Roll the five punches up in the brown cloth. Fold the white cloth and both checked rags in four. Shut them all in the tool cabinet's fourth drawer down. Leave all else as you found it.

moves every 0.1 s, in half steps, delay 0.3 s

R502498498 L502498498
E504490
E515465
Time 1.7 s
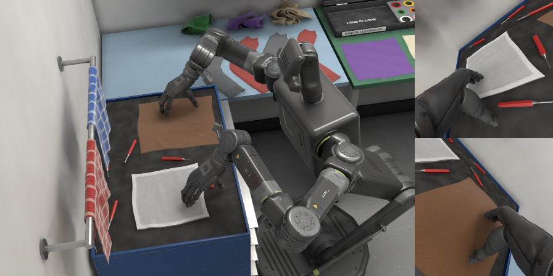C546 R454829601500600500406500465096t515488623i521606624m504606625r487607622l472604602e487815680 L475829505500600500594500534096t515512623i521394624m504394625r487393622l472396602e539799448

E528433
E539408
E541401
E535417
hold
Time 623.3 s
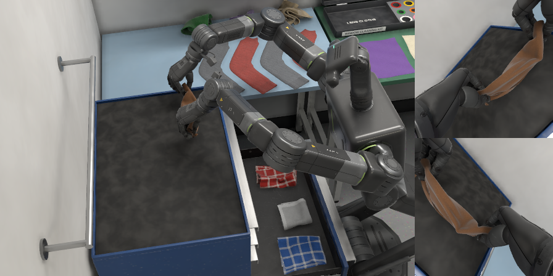C546 R457821614501600500408501461000t516536626i524549625m504545625r488547622l472575609e539791670 L465821565500600500599500487000t515462626i522448626m503452626r487453622l473451610e535776496

R502472498l500499500 L503474497
R502476500l500499500 L503476497
R502478500l500499500 L503478497e506488509
R504482499l500499500 L502484498e504492509
R503486497l500499500 L502486498
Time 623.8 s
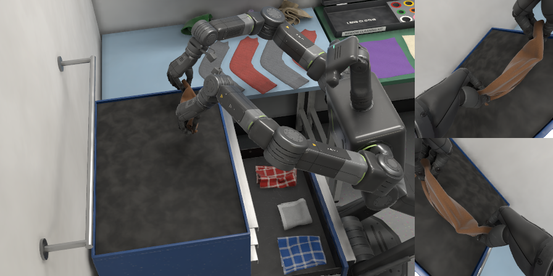C546 R458817614501600500408501461000t516536626i524549625m504545625r488547622l472574609e539790669 L465817565500600500599500487000t515462626i522448626m503452626r487453622l473451610e536774497

Rl500499500
R502494498l500499500
Rl500499500
Rl500499500
Rl500499500
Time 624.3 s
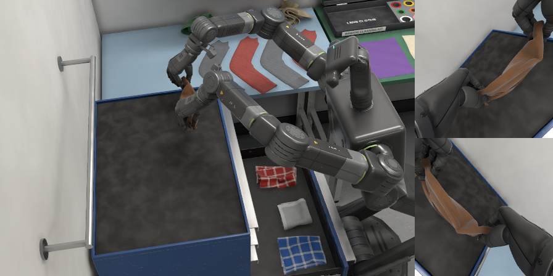C546 R458813614501600500408501461000t516536626i524549625m504545625r488547622l472572609e538789669 L465813565500600500599500487000t515462626i522448626m503452626r487453622l473451610e536772498

Rl501498500 B498503500
B492512500
B483525501
Rl500499500 B474538501
R512488489 B468546501
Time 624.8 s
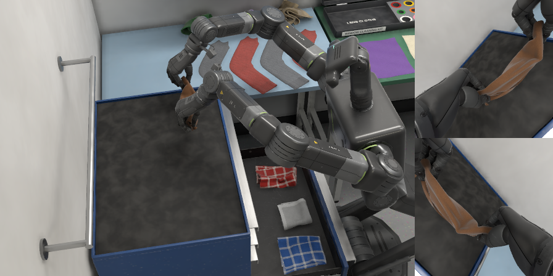C546 R457813614501600500408501461000t516536626i524549625m504545625r488547622l472571609e539789668 L465813565500600499599500487000t515462626i522448626m503452626r487453622l473451610e537772497

L510492490 B467549501
Rl500499500 B468547502
B473541501
Rl500499500 B480530501
Rl500499500 B489516500
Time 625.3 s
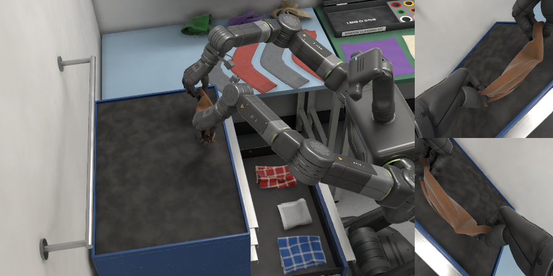C546 R474812595500600501408501461000t516536626i524549625m504545625r488547622l473569609e554788651 L482812547500600500599500487000t515462626i522448626m503452626r487453622l473451610e553772479

Rl500499500
Rl500499500
Rl500499500
Rl500499500
Rl500499500
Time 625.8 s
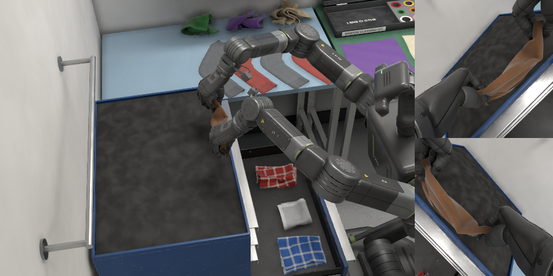C546 R484813582501600501408501461000t516536626i524549625m504545625r488547622l472568609e564789639 L492813534500600500599500487000t515462626i522448626m503452626r487453622l473451610e563773468

Rl500499500
Rl500499500
Rl500499500
Rl500499500
Rl500499500
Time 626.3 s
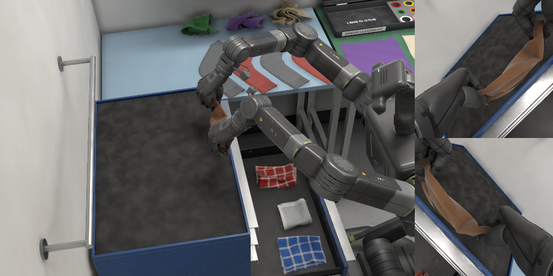C546 R484813583501600500408501461000t516536626i524549625m504545625r488547622l472566609e564789639 L491813535500600500599500487000t515462626i522448626m503452626r487453622l473451610e563772468

Rl500498500
R503496497 L503496497
hold
Rl500498500
hold
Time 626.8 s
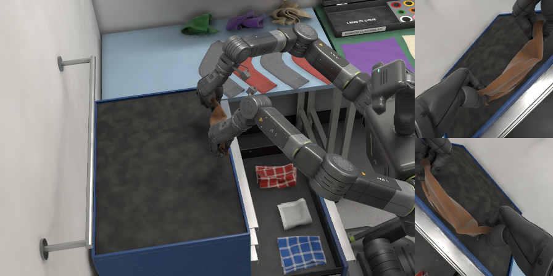C546 R483813584501600500408501461000t516536626i524549625m504545625r488547622l472564609e564789639 L491813535500600500599500487000t515462626i522448626m503452626r487453622l473451610e563772468

hold
R516496497l501498500 L515498495
R528496496 L529498494
R546494494 L545496492
R556494494l500499500 L558494492
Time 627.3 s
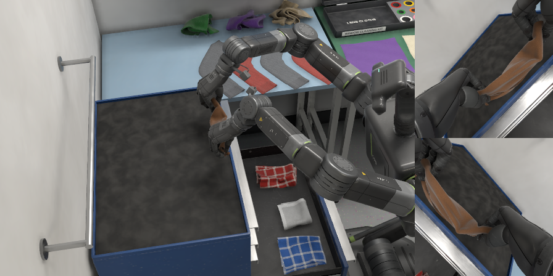C546 R483813584501600500408501461000t516536626i524549625m504545625r488547622l472562609e564789639 L491813535500600500599500487000t515462626i522448626m503452626r487453622l473451610e563772468

R562496493 L561496491
R564498492l500499500 L563498490e519478473
R564498492l500499500 L564498492
R564496492l500499500 L564498492
R564496492l500499500e529500520 L563496490
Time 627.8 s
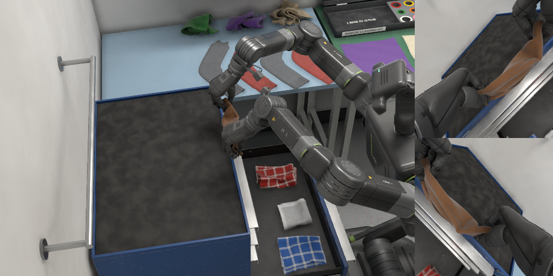C546 R495813582500600500408501461000t516536626i524549625m504545625r488547621l472560609e569790644 L503813534500600500599500487000t515462626i522448626m503452626r487453622l473451610e566769462

R564496492l500498500 L561496491
R564496492 L561498491
R564500492 L564500492
R562506493500500500500l501498500 L561506491
R558516494 L558516492e515488484
